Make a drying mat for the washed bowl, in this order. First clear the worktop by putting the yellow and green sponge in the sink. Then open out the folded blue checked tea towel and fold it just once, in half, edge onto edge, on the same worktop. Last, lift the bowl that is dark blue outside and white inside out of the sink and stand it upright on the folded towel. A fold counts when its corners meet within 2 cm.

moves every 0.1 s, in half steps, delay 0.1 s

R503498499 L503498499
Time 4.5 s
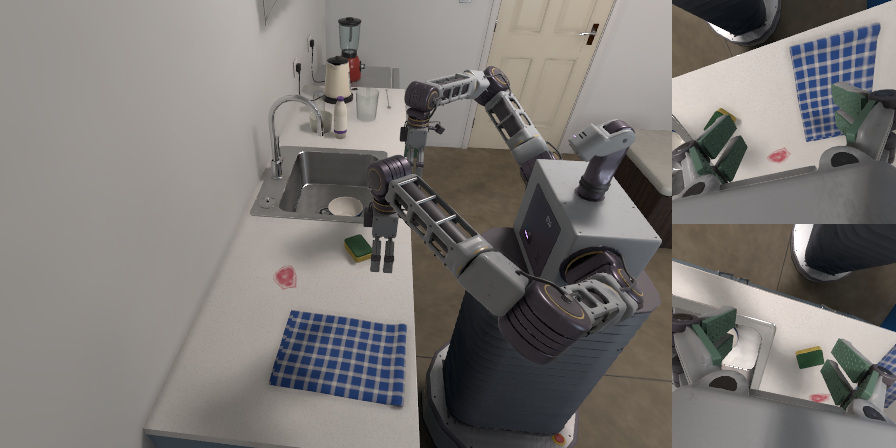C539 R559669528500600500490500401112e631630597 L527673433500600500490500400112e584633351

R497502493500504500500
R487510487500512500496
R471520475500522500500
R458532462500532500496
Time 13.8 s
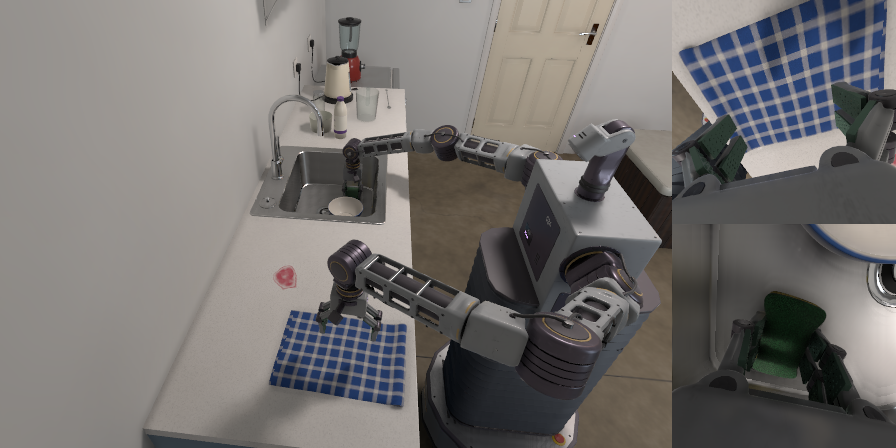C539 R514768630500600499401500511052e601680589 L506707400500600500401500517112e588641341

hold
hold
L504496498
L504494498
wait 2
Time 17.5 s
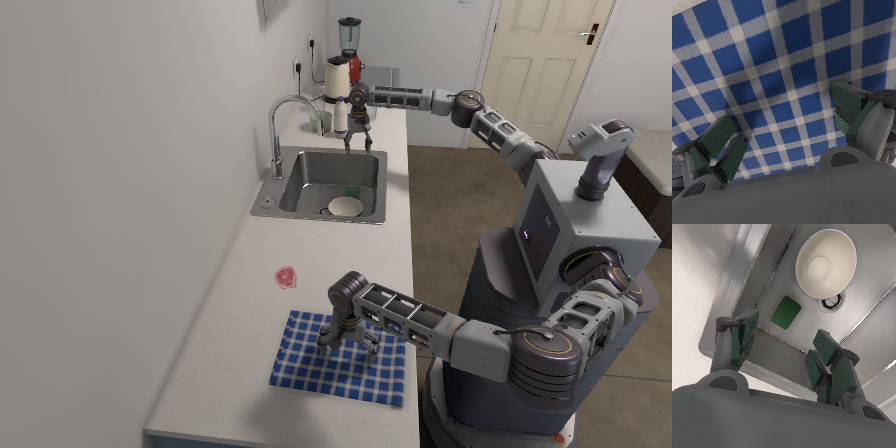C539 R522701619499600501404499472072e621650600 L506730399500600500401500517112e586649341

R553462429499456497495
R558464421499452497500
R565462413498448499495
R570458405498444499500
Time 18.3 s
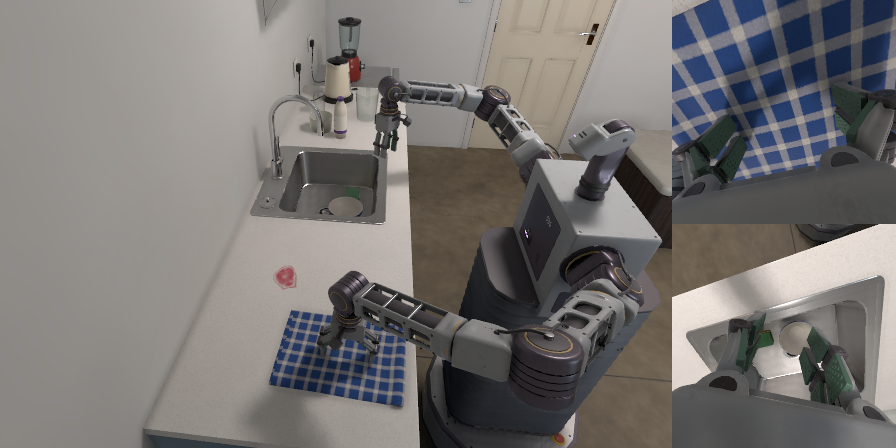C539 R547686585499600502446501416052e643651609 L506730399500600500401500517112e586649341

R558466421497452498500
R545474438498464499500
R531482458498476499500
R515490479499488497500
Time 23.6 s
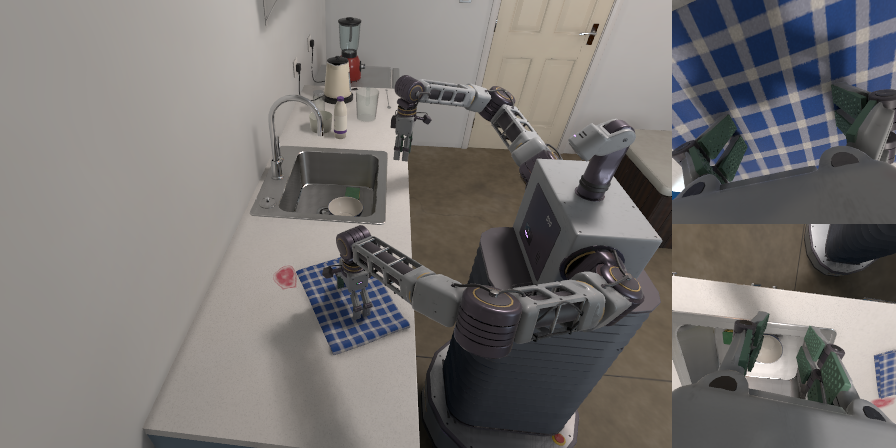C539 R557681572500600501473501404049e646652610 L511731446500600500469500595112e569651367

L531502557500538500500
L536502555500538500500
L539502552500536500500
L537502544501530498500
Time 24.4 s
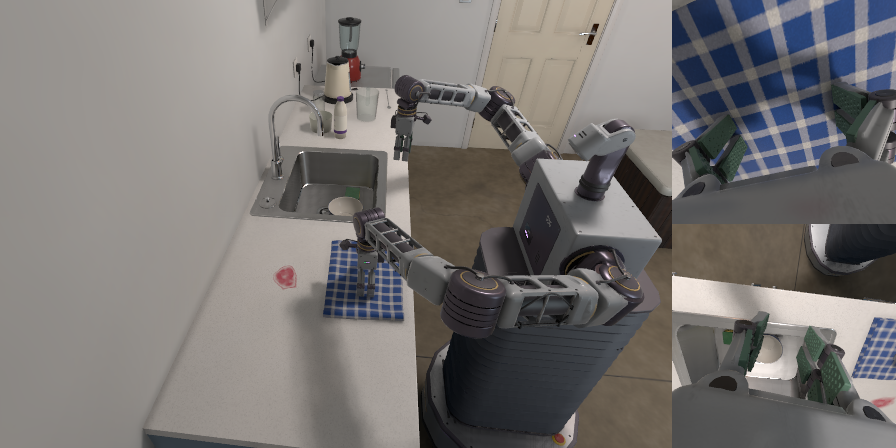C539 R557680572500600501473500404049e646652610 L521731464500600500509500600112e566651376

hold
hold
L503482499
L503462499499500497497
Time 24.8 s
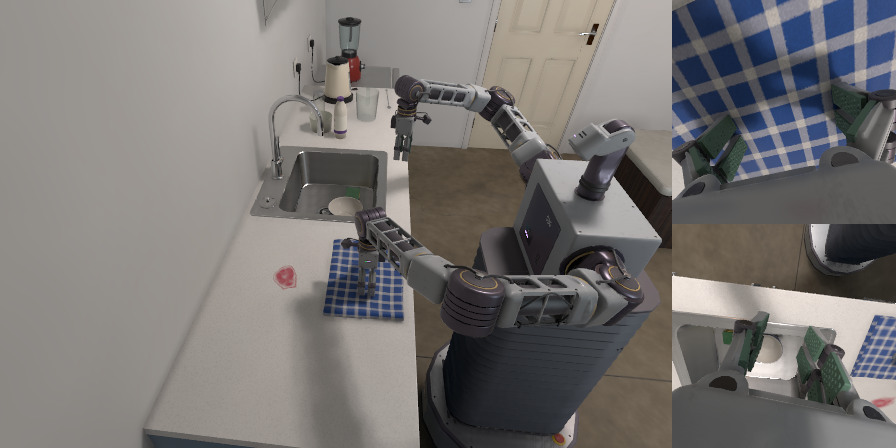C539 R556681572500600501473501404049e646652610 L522729464500600500510500600112e566651376

L499434506
L495418516500500500481
L479420550
L463440583500502500470
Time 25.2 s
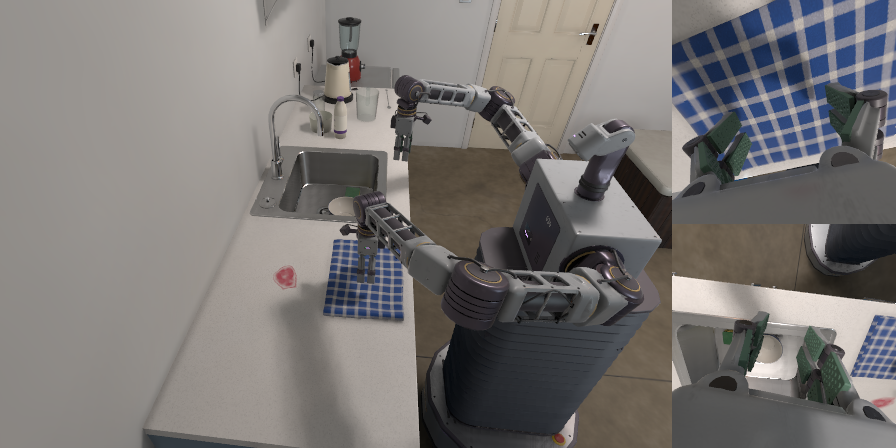C539 R557680572500600501473501404049e646652610 L518714472501600500510500600089e566646380

L457462600
L458478599500500500473
L462484589499500502500
L465484580
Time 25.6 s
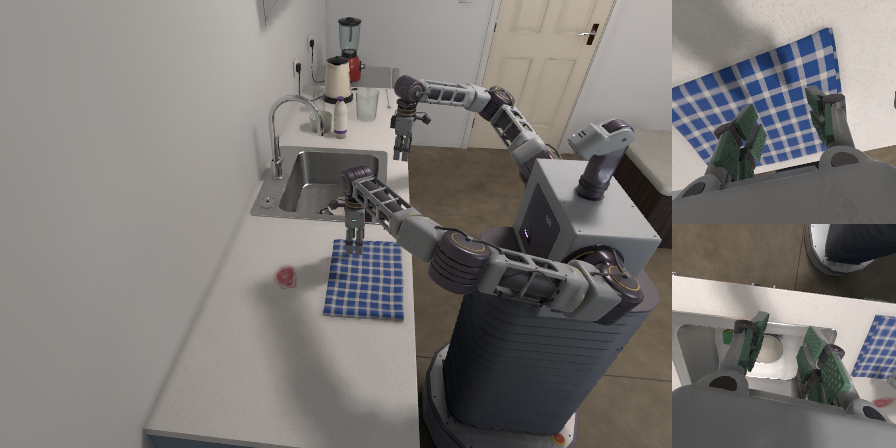C539 R556681572500600501473501404049e646652610 L509710492502600499510501599056e564648405

L469484570501500503494
L475488555502500501500
L484492537
L492496516
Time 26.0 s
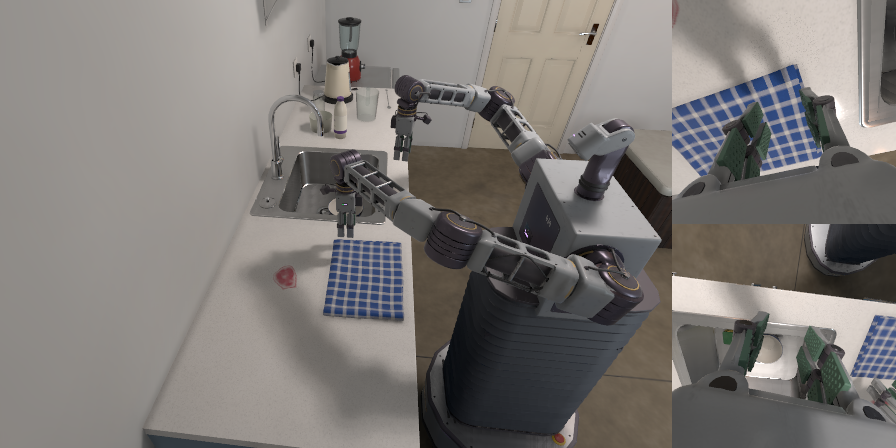C539 R557681572500600501473501404049e646652610 L505708502502600500511500599050e566651422

hold
hold
hold
hold
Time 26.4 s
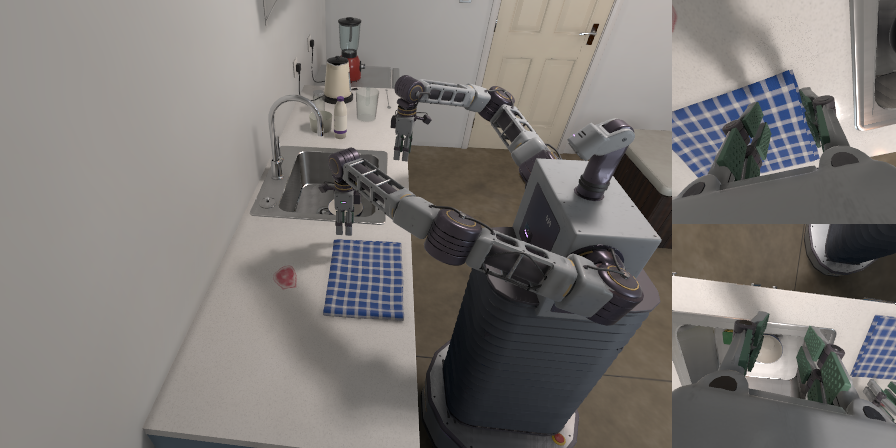C539 R557680572500600501473501404049e646652610 L504708503501600500511500599050e567652423

L497510493
L494526487
L488544478501498503500
L482554475
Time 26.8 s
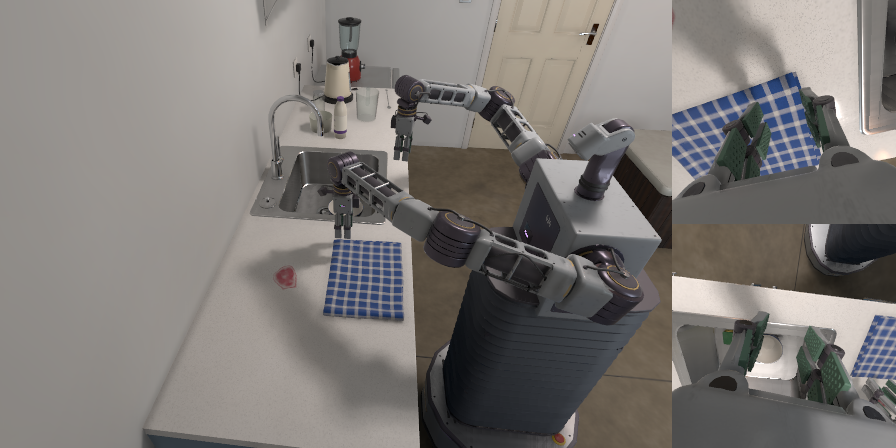C539 R557681572500600500473500404049e646652610 L503713501500600500510500599050e566654422

L487554480501498503500
L492546486
L500538493
L502530497
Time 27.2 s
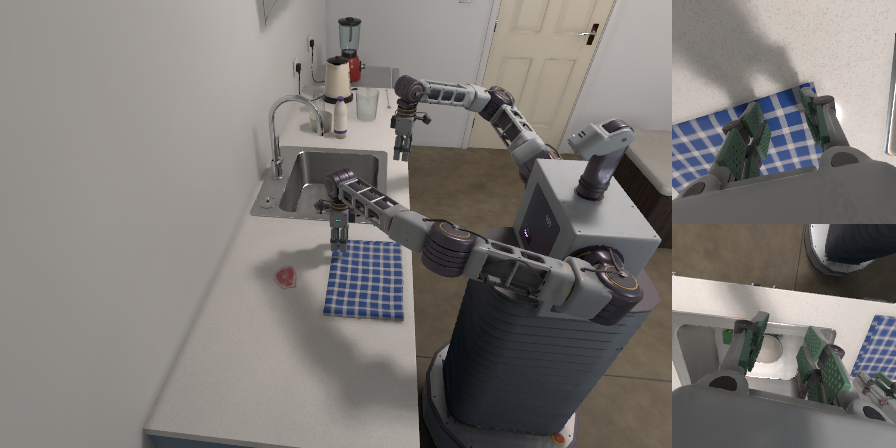C539 R557681572500600501473500404049e646652610 L500725498500600500509500600050e564659420

L504516498
hold
hold
hold
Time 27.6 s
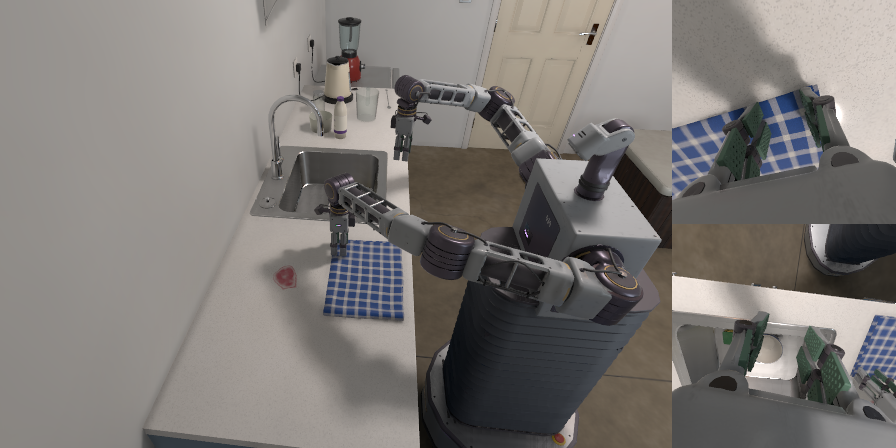C539 R557681572500600501473500404049e646652610 L500727498499600500509500600050e564660420

hold
L501500498
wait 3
L502498497500500500490
L503498495500500500490
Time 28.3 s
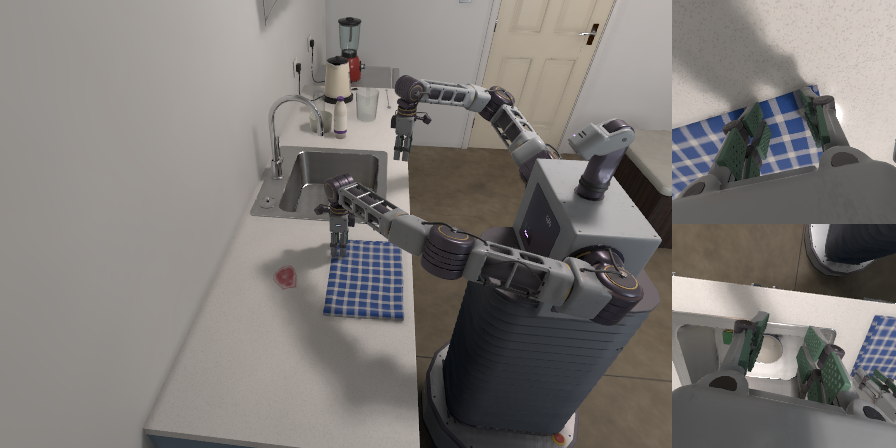C539 R557681572500600501473501404049e646652610 L500727498500600500509500600049e564660420

L502500492500498500490
L502500489500498500490
L502500489500500500490
L502500489500500500490
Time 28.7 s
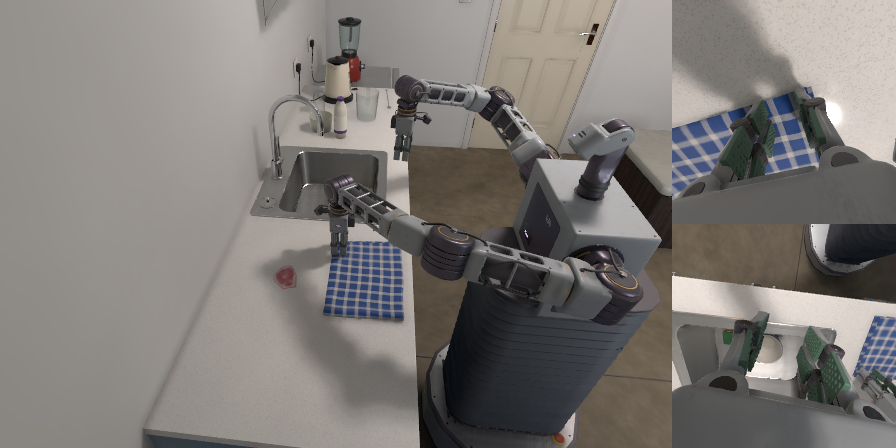C539 R557681572500600501473500404049e646652610 L500727497500600501509499600030e564660419

L502498489499500502490
L502498489499500502490
L502500489
L502500489498500499474
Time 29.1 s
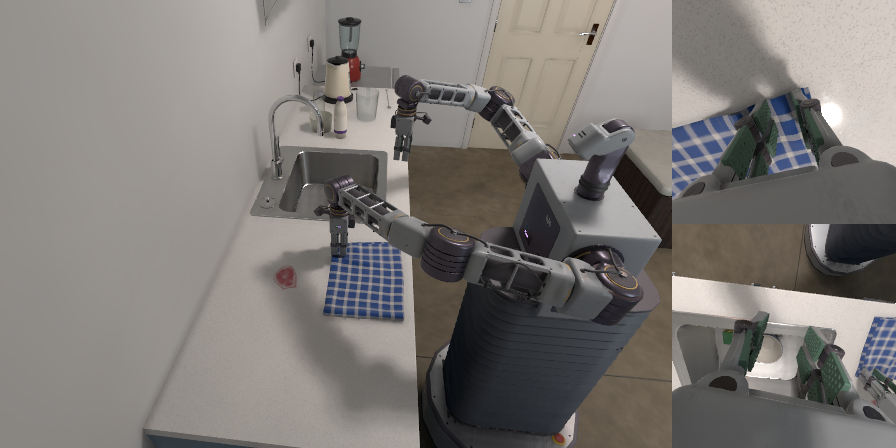C539 R557681572500600501473500404049e646652610 L500727496499600501509500600020e564659417

hold
hold
hold
L502500497
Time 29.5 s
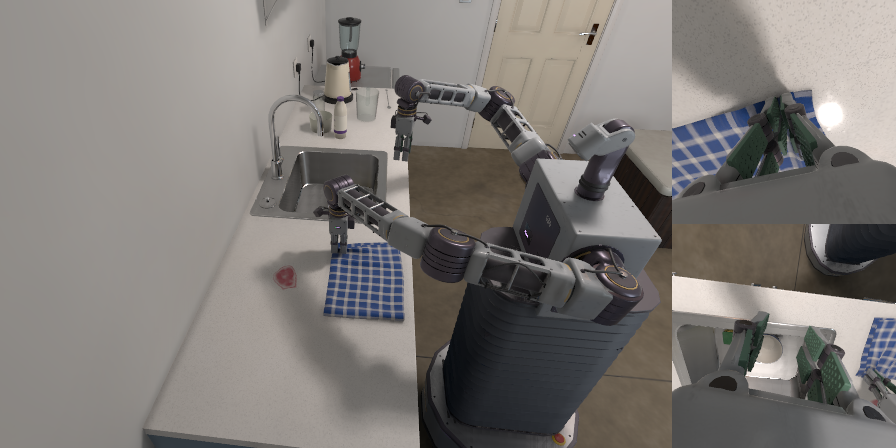C539 R557681572500600501473501404049e646652610 L500726495500600500508500600005e564659417

L501492498
L499480497
L494462499
L489442498
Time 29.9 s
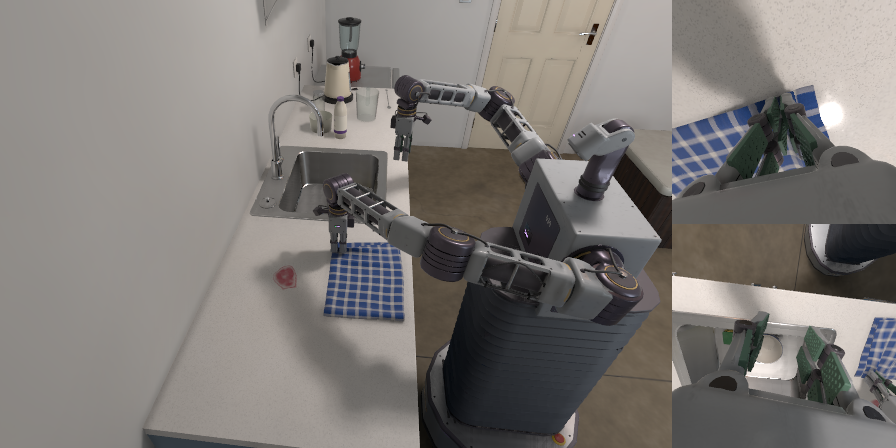C539 R556681572500600501473501404049e646652610 L498722495500600500509500600005e564658418

L489436498
L489444498
L494462499
L498478499
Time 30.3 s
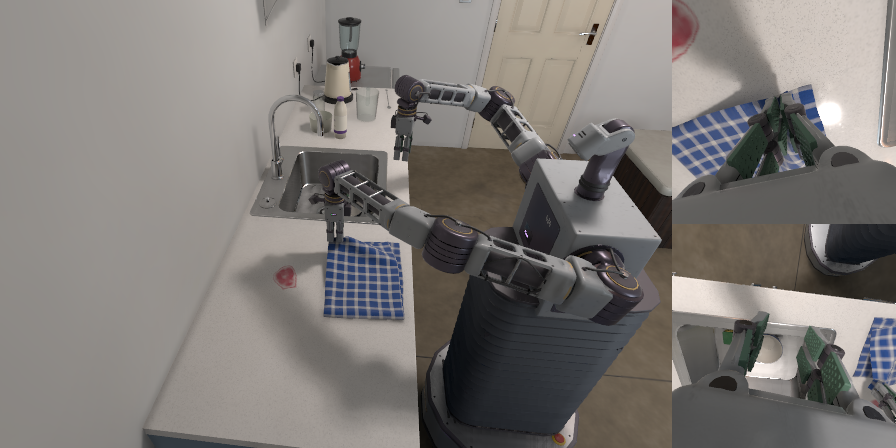C539 R557680572500600501473500404049e646652610 L496713496500600500509500600005e565655421

hold
L502496497502500501500
hold
hold
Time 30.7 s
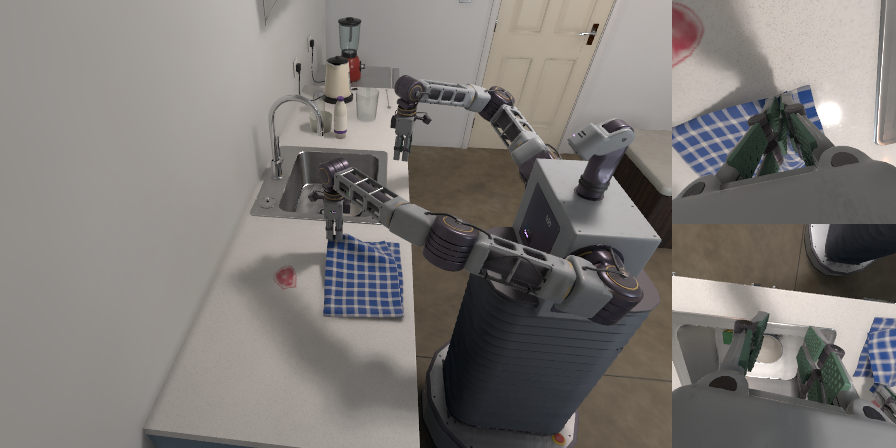C539 R557681572500600501473501404049e646652610 L496712496499600500509500600005e565654421

hold
hold
L505498496
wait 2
L503496495
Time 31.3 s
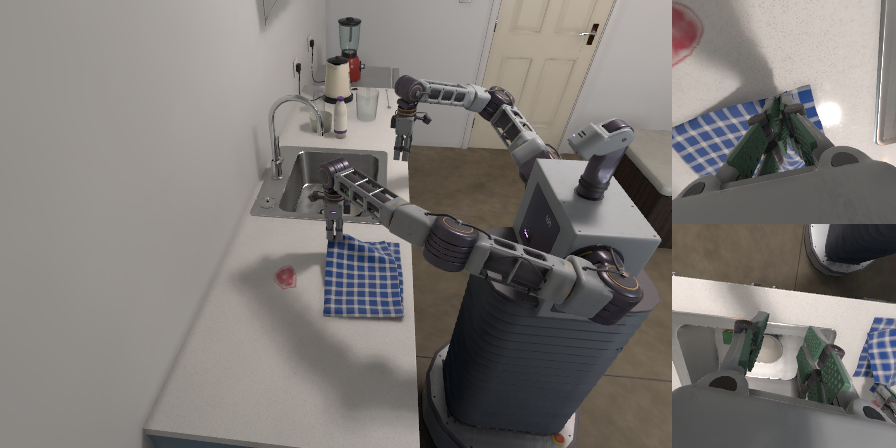C539 R557681572500600501473501404049e646652610 L496712496499600500509500600005e565654421

hold
hold
hold
R489500491 L502488485500508500500
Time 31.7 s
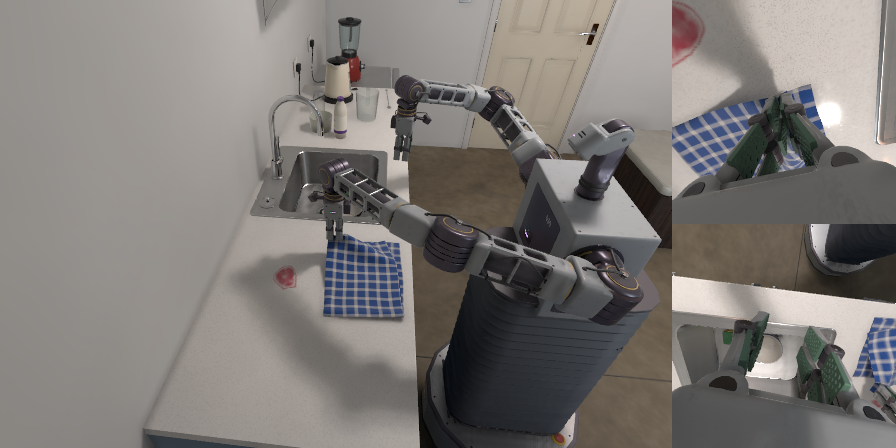C539 R556681572500600501473500404049e646652610 L496712495499600500509500600005e565654420

R474504482500498500500 L500476469500518500500
R454510467500496500500 L496460446501530498500
R441514459500494500500 L495450431501538498500
R431516455500492500500 L494442421501544498500
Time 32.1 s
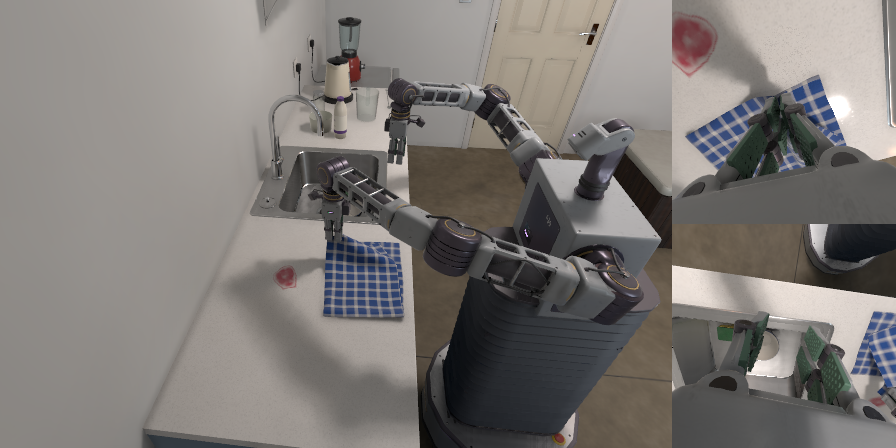C539 R548683567500600500475500403049e637648607 L495705486500600500528500596005e564650411

R430516454500492500500 L495440417498548499500
R427518455499494502500e428474460 L496438415498552499500
R428518456501494503500 L496438415498554499500
R428518456501492503500 L498442412501558498500
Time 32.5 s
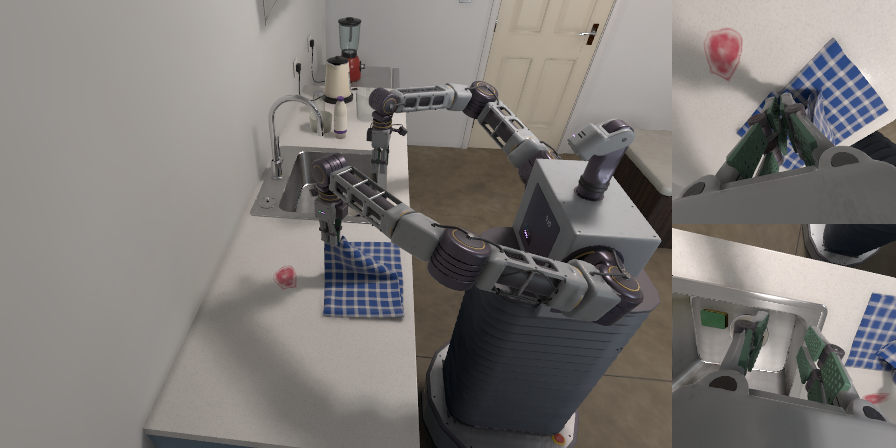C539 R532687558501600500480500402049e623643600 L493693469500600500560500580005e565645397

R428518453499492502500 L500444408501562498500
R426518452499492502500 L503448408498564499500
R429518452501494503500 L503450411498564499500
R434520450501494503500 L505454412500564500500
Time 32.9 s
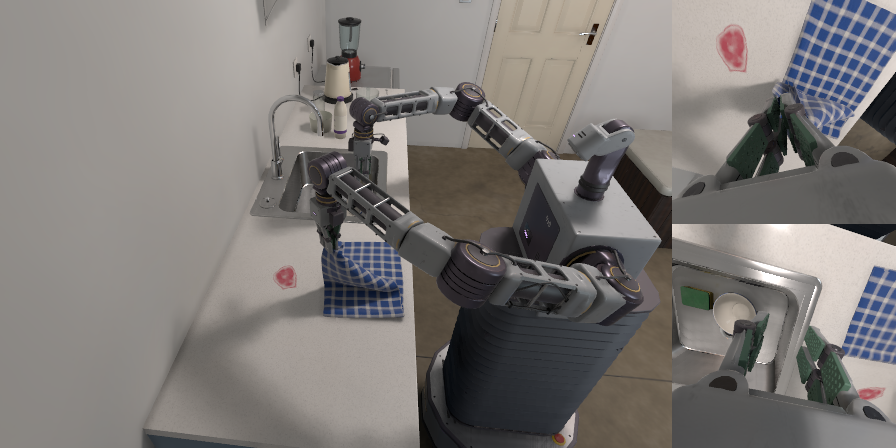C539 R515692547501600500486500401049e609642590 L493681448500600500592500540004e567642383

R441520447501494503500e440500442 L505454412500566500500
R454516446500496504500e448500447 L503458411498566499500
R463514446500498504500e457504452 L502462412499566497500
R470514449500498504500 L502476412501566498500
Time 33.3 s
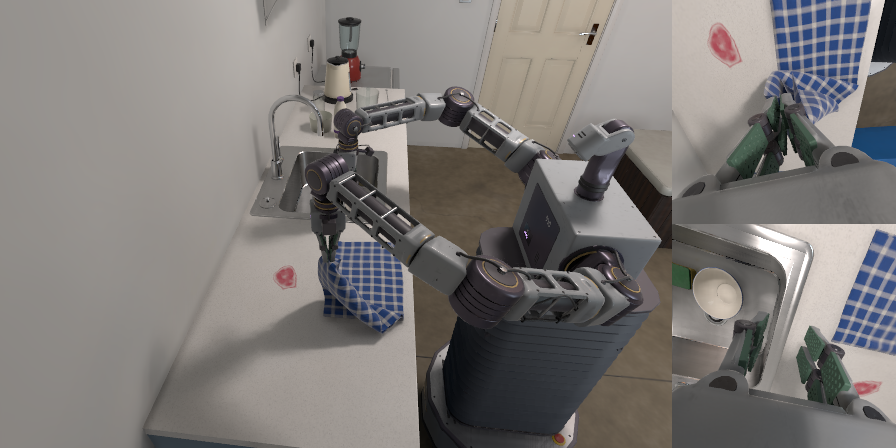C539 R505697536499600500489500401049e599642580 L493674430500600501600500494004e571641371

R474516447 L501486411500566500500e515502457
R478514444501500506500 L497500409500564500500
R481514444501500506500 L496510411498564499500
R484516443500500504500 L495522410498566499500
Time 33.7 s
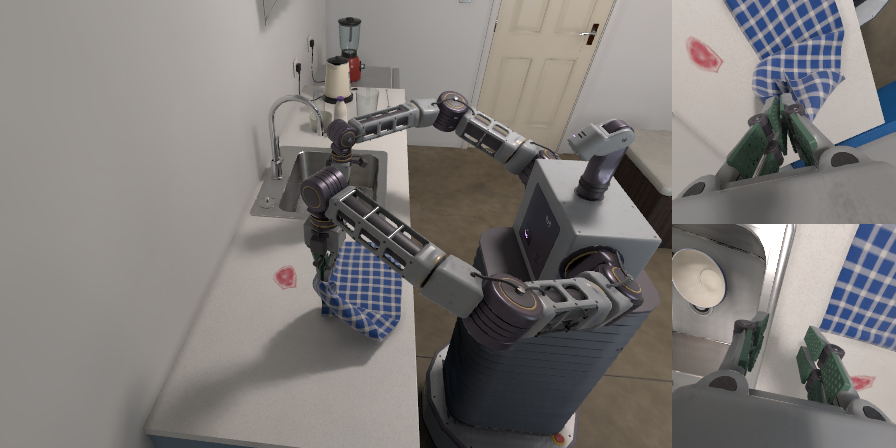C539 R500700526497600501489500401049e593643572 L492674414500600501589500455004e575642360

R485516444500500504500 L495526410500566500500
R484514446500500504500 L493528409500566500500
R484514446501500506500 L495528412500564500500
R482516445501500506500 L494524421499558502500
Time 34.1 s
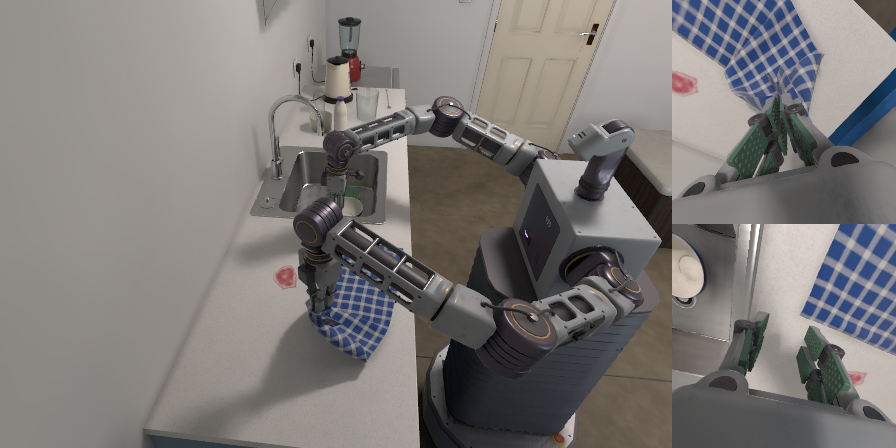C539 R496704514494600501489500401049e588644565 L490680394501600500560500420004e578647351

R484514446500500504500 L496520434499550502500
R487512452498500503500 L497514451500538500500
R490510466e484506464 L500508469500526500500
R496504483501500503500 L501502487497514501500
